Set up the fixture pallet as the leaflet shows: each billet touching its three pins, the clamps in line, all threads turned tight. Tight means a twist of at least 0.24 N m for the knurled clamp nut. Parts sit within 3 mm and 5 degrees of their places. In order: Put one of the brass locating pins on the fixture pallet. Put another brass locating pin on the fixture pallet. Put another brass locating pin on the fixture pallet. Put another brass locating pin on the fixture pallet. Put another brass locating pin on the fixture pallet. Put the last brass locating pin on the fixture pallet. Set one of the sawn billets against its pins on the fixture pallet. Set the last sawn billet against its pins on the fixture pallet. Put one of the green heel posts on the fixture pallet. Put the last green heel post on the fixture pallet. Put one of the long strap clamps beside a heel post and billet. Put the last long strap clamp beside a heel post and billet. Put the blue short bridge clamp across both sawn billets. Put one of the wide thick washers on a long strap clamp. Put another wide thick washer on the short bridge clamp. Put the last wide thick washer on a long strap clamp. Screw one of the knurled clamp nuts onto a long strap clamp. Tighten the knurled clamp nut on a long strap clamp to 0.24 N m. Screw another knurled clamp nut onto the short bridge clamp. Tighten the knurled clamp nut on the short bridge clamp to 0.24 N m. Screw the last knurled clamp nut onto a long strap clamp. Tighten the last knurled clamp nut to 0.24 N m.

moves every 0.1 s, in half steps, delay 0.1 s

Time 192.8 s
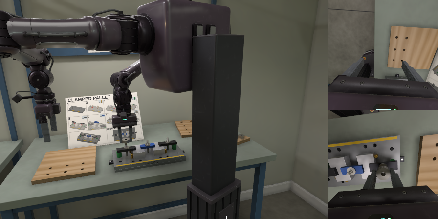C516 R455609490500600500405500470035e503504533 L393581442500600500475500597102e410493374

R502512500500490500500
R504518499500496500500
R504520499
R504512499
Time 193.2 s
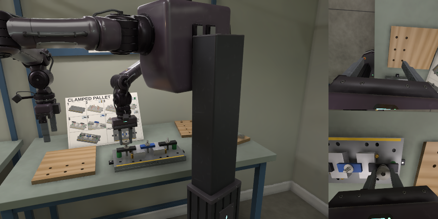C516 R455613490500600500407500463035e503505532 L393581442500600500475500597102e410493374

hold
R504500499
hold
R504500499500506500500
R504500499500544500500
